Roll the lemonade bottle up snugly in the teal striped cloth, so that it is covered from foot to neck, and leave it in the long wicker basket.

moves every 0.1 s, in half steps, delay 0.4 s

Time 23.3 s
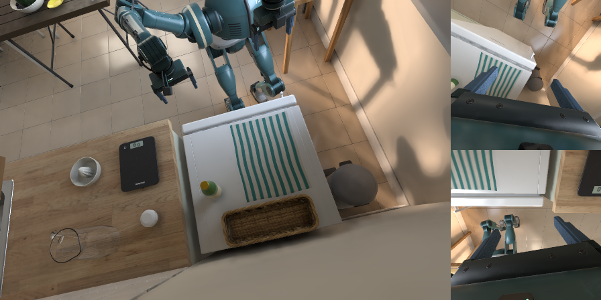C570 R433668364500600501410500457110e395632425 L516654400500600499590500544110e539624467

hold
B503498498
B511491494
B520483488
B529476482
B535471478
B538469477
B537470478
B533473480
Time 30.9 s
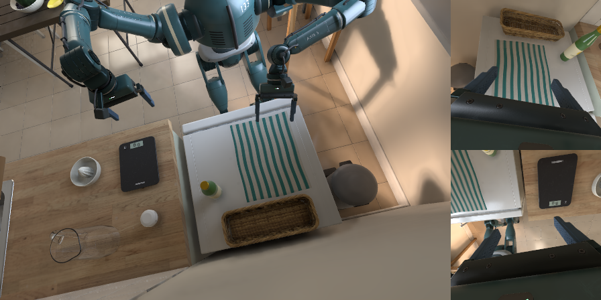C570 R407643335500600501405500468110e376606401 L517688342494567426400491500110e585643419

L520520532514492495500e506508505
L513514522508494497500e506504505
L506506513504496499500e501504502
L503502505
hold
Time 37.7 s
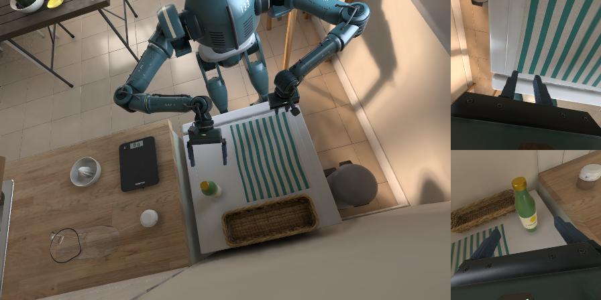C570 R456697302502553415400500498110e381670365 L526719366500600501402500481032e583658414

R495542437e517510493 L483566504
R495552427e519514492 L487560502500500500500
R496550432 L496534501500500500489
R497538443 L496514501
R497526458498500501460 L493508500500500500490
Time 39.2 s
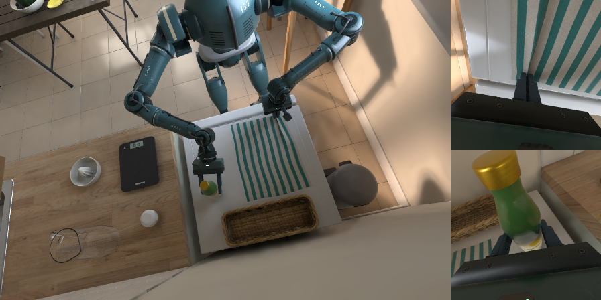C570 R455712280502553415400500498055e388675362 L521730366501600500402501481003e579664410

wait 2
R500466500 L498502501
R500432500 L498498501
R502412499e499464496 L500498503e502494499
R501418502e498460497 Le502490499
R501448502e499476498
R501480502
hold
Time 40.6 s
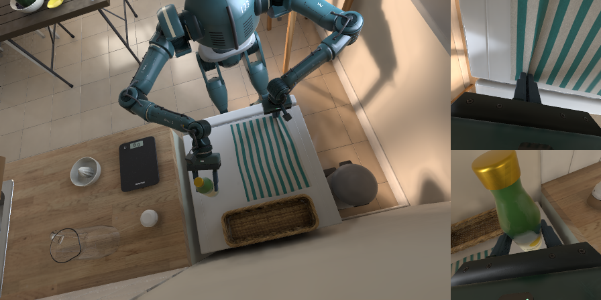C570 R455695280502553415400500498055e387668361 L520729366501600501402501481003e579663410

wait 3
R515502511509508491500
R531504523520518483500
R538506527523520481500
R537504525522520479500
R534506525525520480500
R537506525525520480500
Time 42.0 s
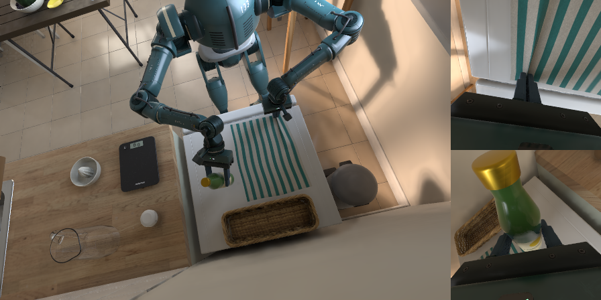C570 R467698288499575434405520525055e402669356 L521729366501600501402501481003e579662410

R540508526522520479500
R538510527522520479500
R538510527525520480500
R540512526525520480500
R540512526523518481500
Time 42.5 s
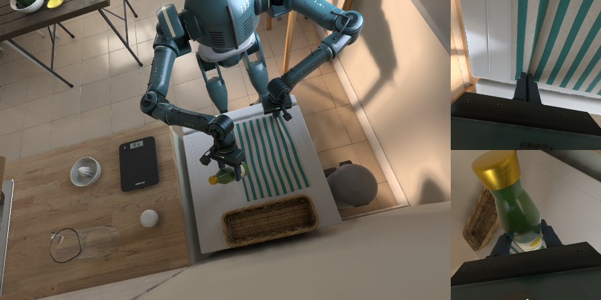C570 R476700294502587451415527545055e410669355 L521729366501600500402501481003e579662410

R540512526523518481500
R540512526523520481500
R540514526523520481500
R540514526522520479500e514512502
R540516526522520479500
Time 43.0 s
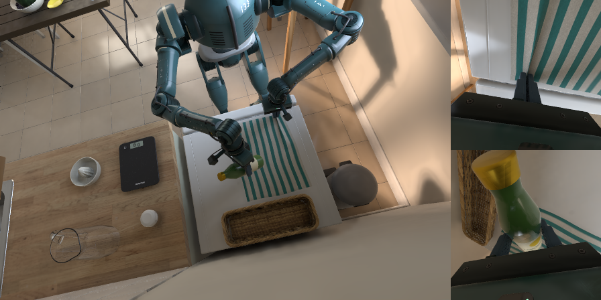C570 R489704302513595473433529569055e420672354 L521729366501600500402501481003e579662410

R540516526525520480500
R540514526525518480500
R541514523523520481500
R541514523523520481500
R542516525525520480500
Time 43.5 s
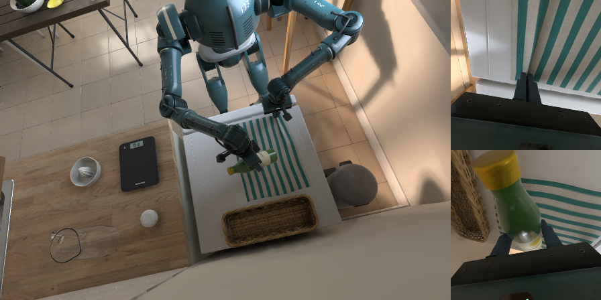C570 R500709309528596491453522586055e426677355 L521729366501600500402501481003e579662410

R541516523524520478500
R537514521521518481500
R522506514512510489500
R507500507505504497500
R500496500
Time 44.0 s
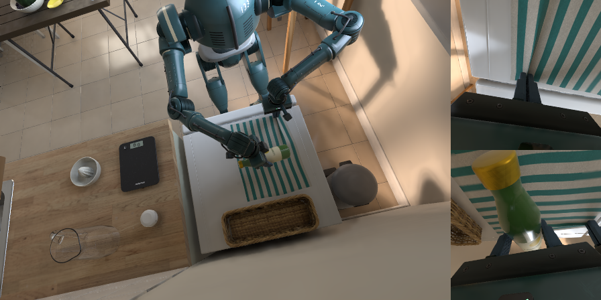C570 R510714315543590505472509596055e429683357 L521729366501600500402501481003e579662410

hold
hold
hold
hold
R500496503
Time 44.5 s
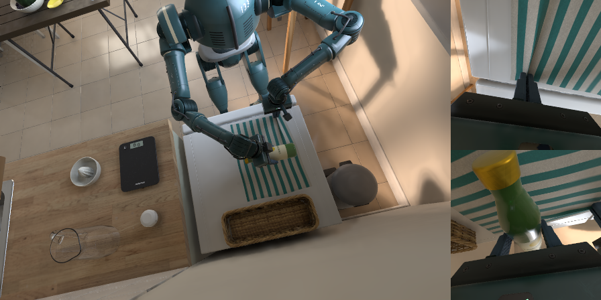C570 R515716317552585510481500598055e430687358 L521729366501600500402501481003e579662410

hold
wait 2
R502518503
R503538508
R503544508
R502536506
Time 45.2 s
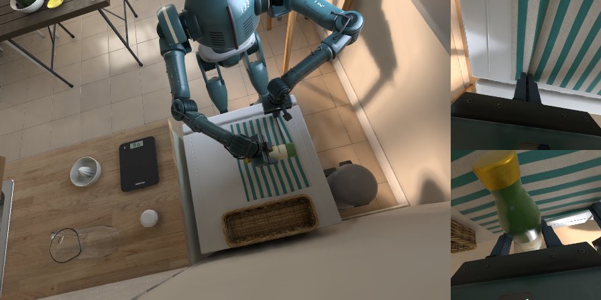C570 R515716318552585510481501598055e430687358 L521729366501600500402501481003e579662410

R501526504
R501516502
R500508500
hold
hold
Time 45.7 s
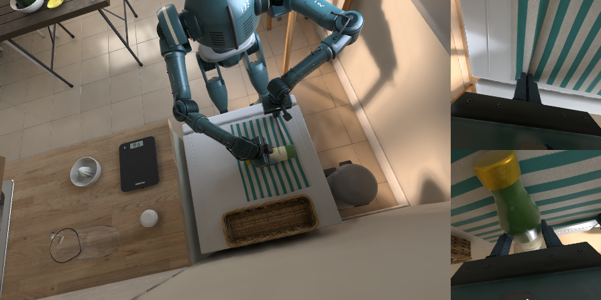C570 R516726319552585510481500598055e430692360 L521729366501600500402501481003e579662410

R500500500500500500521
hold
hold
hold
R496496501
R479464498e479482491
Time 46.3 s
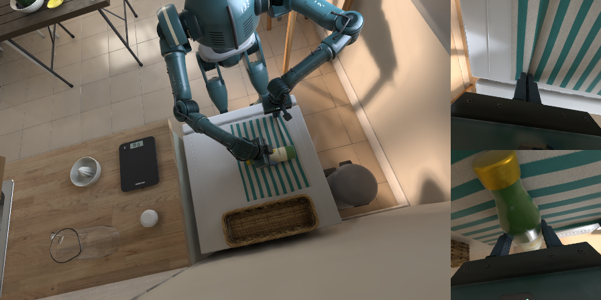C570 R516728319552585509481501598058e430693361 L521729366501600500402501481003e579662410

R462430495500496500460
R454432508497486502460
R457456523492476506460
R465480530489468508466
R471494532489466508500
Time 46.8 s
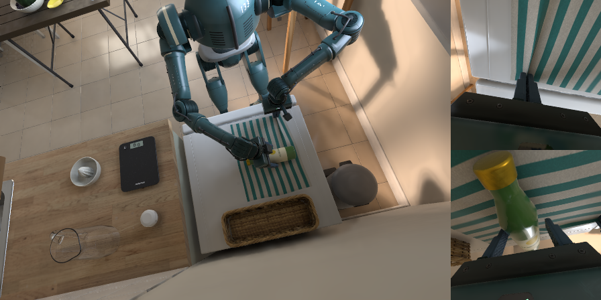C570 R513722319552585509481501598076e426689359 L521729366501600500402501481003e579662410

R477504533490466507500
R477508533491466509500
R479508532490466510500
R480506531489468508500
R477504531489468508500
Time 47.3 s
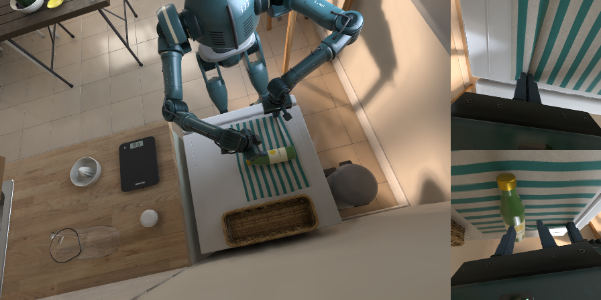C570 R503714326544589514456507590034e419687358 L521729366501600500402501481003e579662410

R477506531490466507500
R479506529490466507500
R479506529489466508500
R479506529489466508500
R481506528489468508500
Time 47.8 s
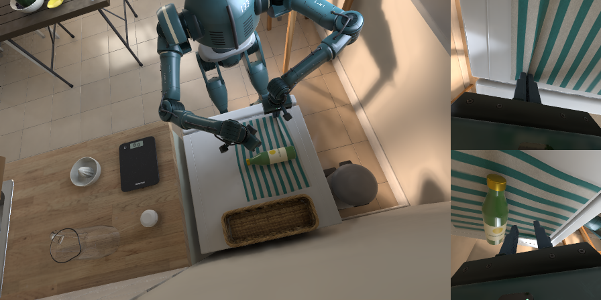C570 R498716333533593516432511573032e417687358 L521729366501600500402501481003e579662410

R480506527489468508500e488488496
R478504528490466510500e486490498
R478504528491466509500e492494499
R479506529490468507500e486488498
R479506529489468508500e482478495
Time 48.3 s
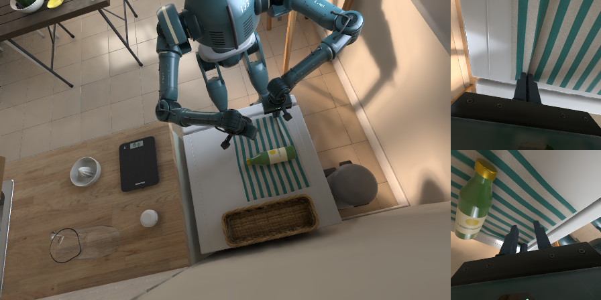C570 R492717342520597514411512543032e413686358 L521729366501600500402501481003e579662410

R479504529489466508500e488480496
R479504529490466507500e487488499
R479506529490468507500e489484498
R477506531489468508500e488476496
R479504529490470507500e486480498
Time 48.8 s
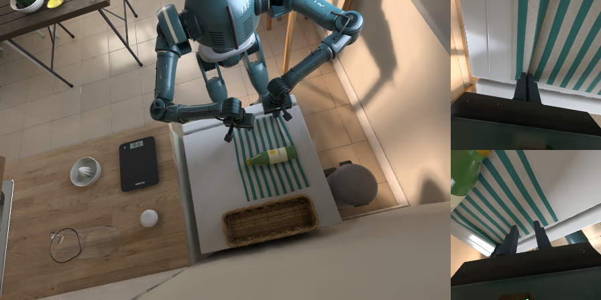C570 R486719350509599509401508512032e409683357 L521729366501600500402501481003e579662410

R487502519493482505500
R496502505
R500502500501500502500
R500500500
hold
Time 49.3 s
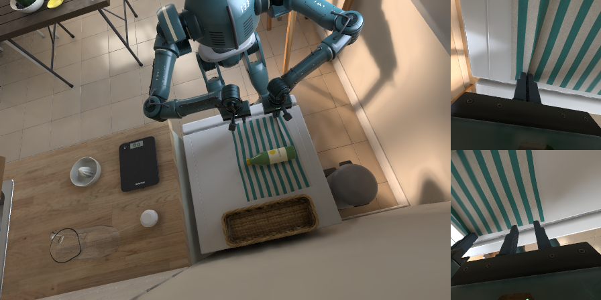C570 R480720358501600501401501483032e406679357 L521729366501600500402501481003e579662410

R500506500
R501536502
R501564504
R498556504
R500534503500500500489
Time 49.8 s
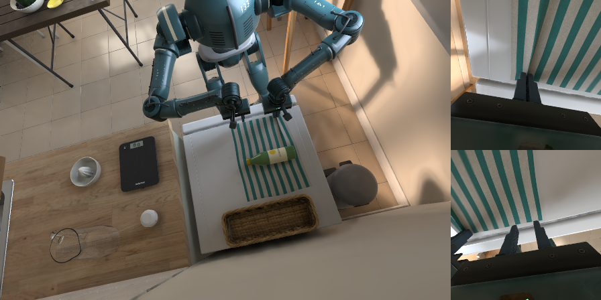C570 R480720358500600500402500481032e406679357 L521729366501600500402501481003e579662410

R506516501
R508508501500498500490 L500500500
R508508501500500500490
R510508503500500500491
R510508503500500500494
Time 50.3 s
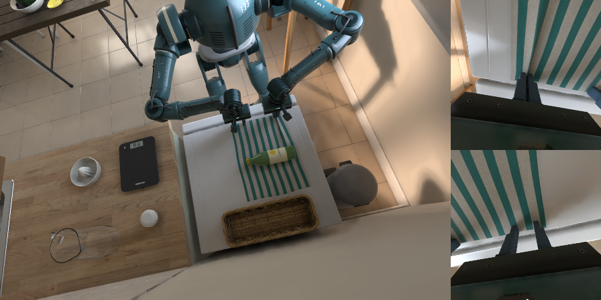C570 R480731359500600500402500481023e405684358 L520729366501600500402501481003e579662410

R507508503
R504508502
hold
hold
hold
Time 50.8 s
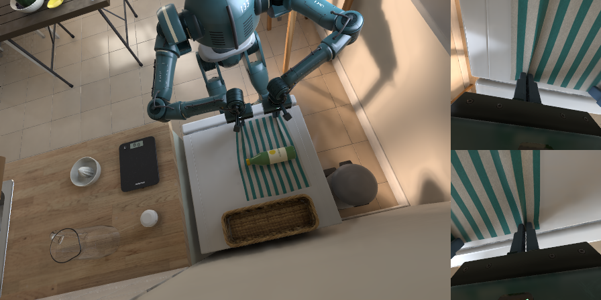C570 R483731360500600499402500481003e408684358 L520729366501600500402501481003e579662410

hold
R504466488497500500500 L502462486496500501500
R507422475494500499500 L505424472492500499500
R507402465492500499500e510442486 L508410463490500497500
R507406458490500497500e505424487 L508414455492500499500
R511414443490500497500e508428490 L511420443492500499500
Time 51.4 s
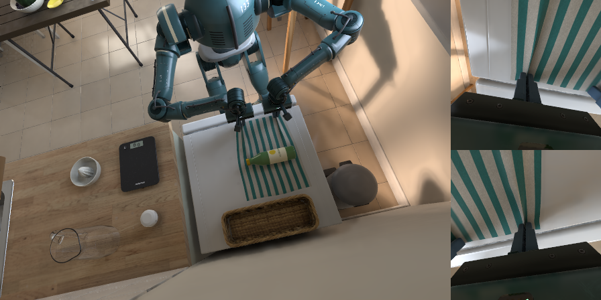C570 R483729359500600499402500481003e408683357 L521726365500600499402500481003e580661410

R514424429489500498500 L513428432490500497500
R517440420489500498500 L515442421489500498500
R517456410489500498500 L518458411486500498500
R519474401486500498500 L520478403486500498500e459490473
R519492399486500498500 L520496400486500498500
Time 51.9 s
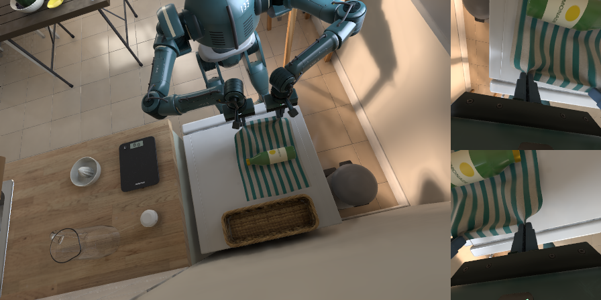C570 R486706347502600491402500481003e410669355 L523705353502600491402501481003e577652409

R519518401485500496500 L520518403485500496500
R520540407483500497500 L517540410483500497500
R517560420484500499500e523520501 L515558424485500496500
R513572435486500498500e516524501 L514570436488500496500
R510574451 L510572449490500497500
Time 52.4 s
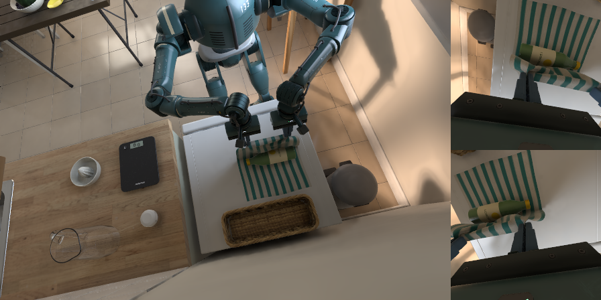C570 R491699318505598478402500481003e419662354 L528698326504598479402500481003e565650401

R507570465 L508568463
R503568483502500499500 L503566480500500500500
R498562501506500501500 L500562497506500501500
R496544525512500504500 L497544520514500502500
R492526547520498503500 L493526539521500505500
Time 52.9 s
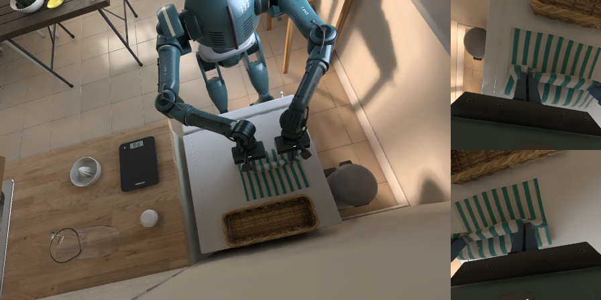C570 R494717302506595470402500481003e425669354 L532715309506595470402501481003e555661396

R488512560522500504500 L490514551521500505500e515498504
R486506561520500503500e484504499 L487508558520500503500e527492508
R489502561517500503500e480500499 L489504561518500502500e531494513
R488500562517500503500 L488502562517500503500e532494511
R488500562518500505500 L486500561517500503500
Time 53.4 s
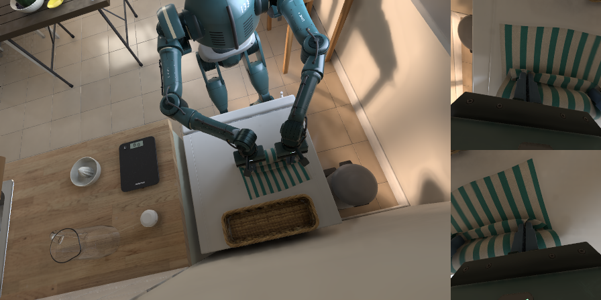C570 R493727310504599483402500481003e424675355 L530725315503599483402500481003e553666395

R489498557515500504500e484500502 L489498557515500504500
R493498535508500501500 L494498536510500503500
hold
R500504500503500500500
hold
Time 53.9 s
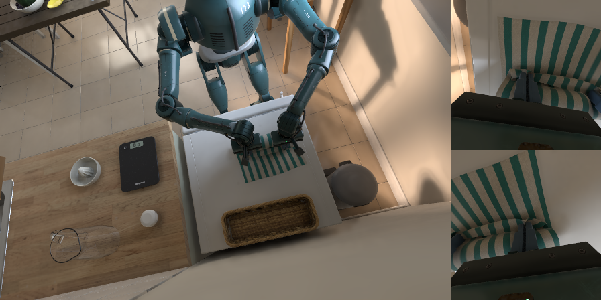C570 R489727327501600498402500481003e419676355 L527725332501600498402501481003e562663399

hold
R500500500500500500519 L500500500500500500519
hold
hold
hold
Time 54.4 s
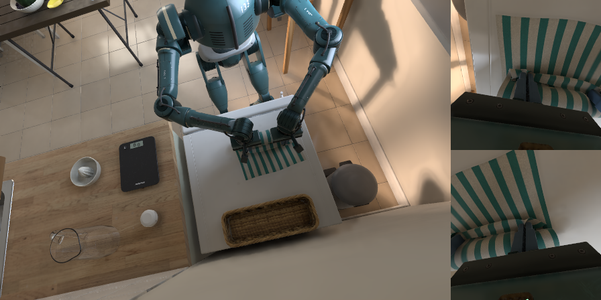C570 R489727328500600500402500481003e419676355 L527725333501600500402501481003e562663399

R502496499 L499496498
R501482492 L501480492
R502460486 L502458486
R499432488 L499432491494500499500
R489412495 L492420503488500496540
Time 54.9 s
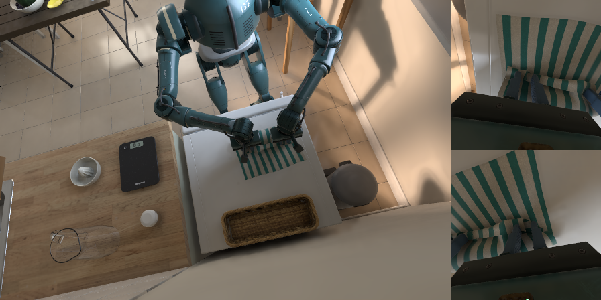C570 R489727328500600500402500481022e419676355 L527725333501600500402501481022e562663399

R464414498 L484442516477500494540
R442426497 L477474523469500495540
R427438493500498500500e441466503 L474492523464500494537
R418444491498496501540e428456509 L473498524464500494500
R409456493500492503540e424464514 L472498527464500494500
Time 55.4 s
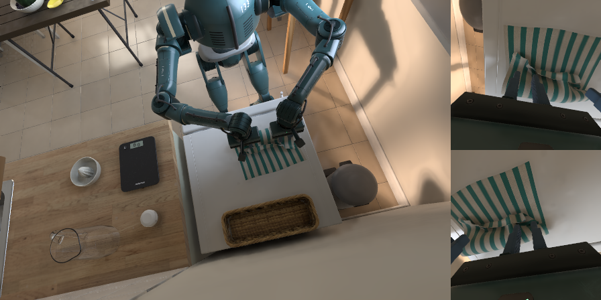C570 R486709326500600500402500481022e417668354 L525710333503599490402501481034e565655401

R405468493498486504540e423470520 L472498527464500494500
R404484492499480506540e422476525 L474498526465500493500
R401490491497478507540e425488528 L476498524465500493500
R400494490497476507540e427498532 L477500523464500494500
R398496491497474507539e429502535 L481506521464500494500
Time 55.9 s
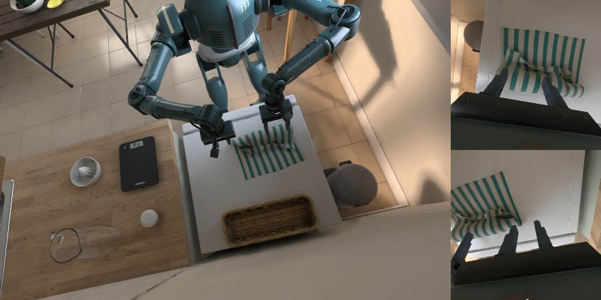C570 R463695324499600498403499474043e398658357 L518708340509590457402501481071e574652407

R398496491497474507500e435502536 L487510516465500493500
R400496490495476506500e440504537 L492512513464500491500
R400496490495476506500e443504540 L498516511463500492500
R398496491497474507500e447502542 L497516510467500494500
R401496491497474507500e449500546 L496510505479502495500
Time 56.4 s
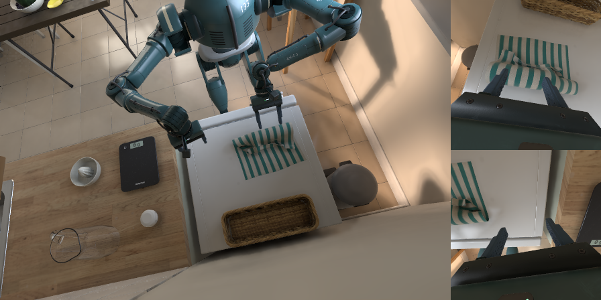C570 R435693322495600495412493453088e378657366 L513709346514569429402500480071e574653407

R400496490497476507500 L498502501
R400494490495476506500
R400496490495474506500
R400496490497474507500
R407496492497478507500
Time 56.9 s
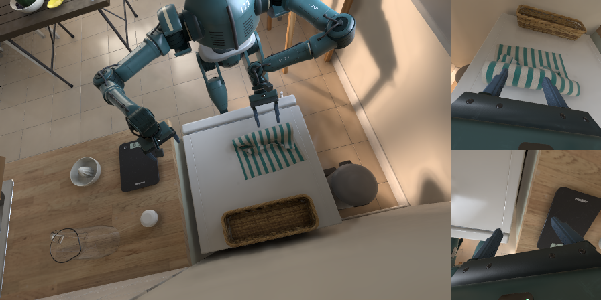C570 R410692319492599490425487435100e366658376 L512712348517550415402501481071e572659405

R443498496498486504500
R482500498
hold
hold
hold
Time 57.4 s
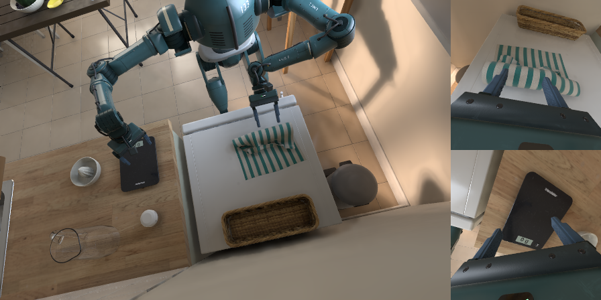C570 R384691317490598485442482420100e355660389 L512712348517550415402501481071e572659405

hold
R500500500 L513512494487498499500
L521520485473496497500
L519514475468496493500
L514500464464498491500
L511496456464500491500
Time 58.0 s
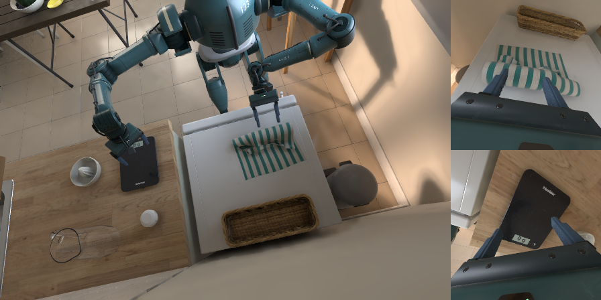C570 R384691317489598485443481420100e355660389 L512712348517549414402501481071e572659405

L512498450465500493500
L513502442478500496500
L516506435490500497500
L516508432
L514510434
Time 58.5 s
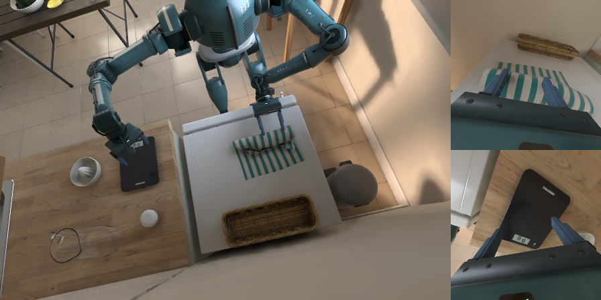C570 R383691317489598485443481420100e355660389 L517713339521518404402500478071e570667403

L515512431
L514514434e484500492
L510514451e484498492
L505512469
L504512485
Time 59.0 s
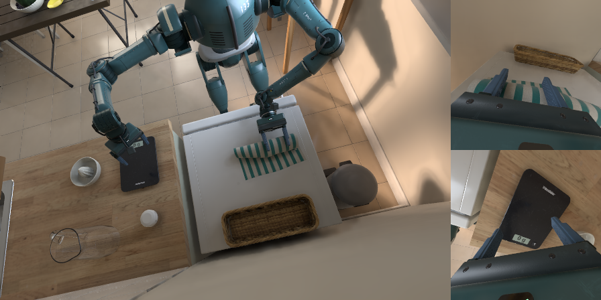C570 R383691317489598485443481420100e355660389 L521713319522509403402500478071e566669401

hold
hold
hold
L500494500
L500478503
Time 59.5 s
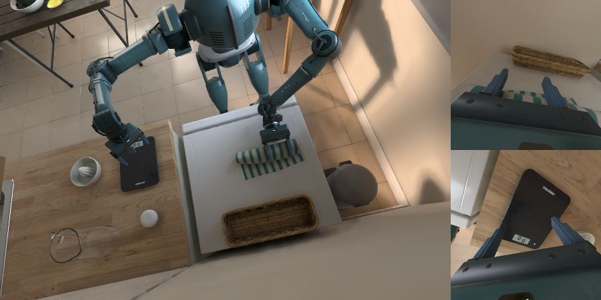C570 R383691317489598485443481420100e355659389 L523714311522510403402500478071e563669400

L494470526
L486476554
L483488570
L481498574e512494506
L483510573
L486518564
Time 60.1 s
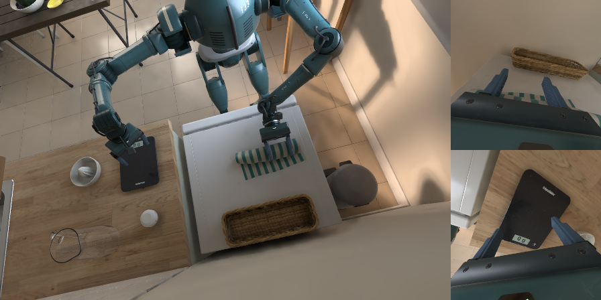C570 R383691317489598485443481420100e355659389 L522710315522511403402500478071e566666401

L492516537
L496506512
hold
hold
L503510483
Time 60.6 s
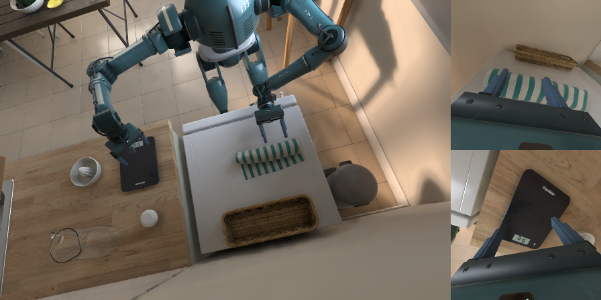C570 R384691317489598485443481420100e355659389 L518711333521511403402500479071e568667402

L507518468
L511514456
L512504448
L513498442
L515500438e487492492
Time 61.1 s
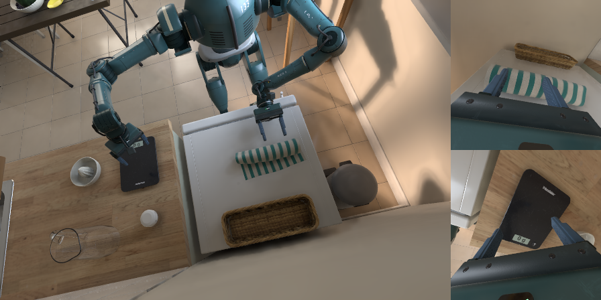C570 R384691317489598485443481420100e355659389 L518712332522511403402500478071e568668402

L516502435
L514506434
L514508434
L516508435
L516508435
